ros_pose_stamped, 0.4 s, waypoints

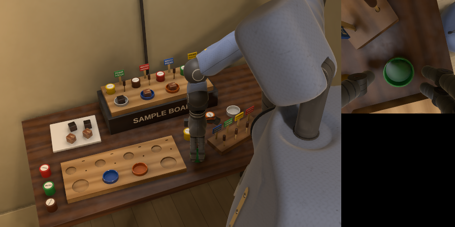R 377 -607 51, 0 0 -100, -23 97 0, 75, tips 0 -50 177, 15 48 178, -15 48 178. Base. Camera 110 559 1298, 23 -71 -66, -96 -27 -4
pose: {position: {x: 0.3769, y: -0.6072, z: 0.0510}, orientation: {x: -0.118, y: 0.993, z: -0.001, w: 0.001}}
gripper: {position: 0.0754}
thumb: {thumb_x: 0.0000, thumb_y: -0.0498, thumb_z: 0.1765}
index: {index_x: 0.0152, index_y: 0.0480, index_z: 0.1779}
middle: {middle_x: -0.0152, middle_y: 0.0482, middle_z: 0.1780}
base: {forward: 0.0000, left: 0.0000, turn_left: 0.000}

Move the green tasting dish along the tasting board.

pose: {position: {x: 0.3765, y: -0.6078, z: 0.0268}, orientation: {x: -0.118, y: 0.993, z: -0.001, w: 0.002}}
gripper: {position: 0.0762}
thumb: {thumb_x: 0.0000, thumb_y: -0.0504, thumb_z: 0.1765}
index: {index_x: 0.0152, index_y: 0.0484, index_z: 0.1780}
middle: {middle_x: -0.0152, middle_y: 0.0489, middle_z: 0.1781}
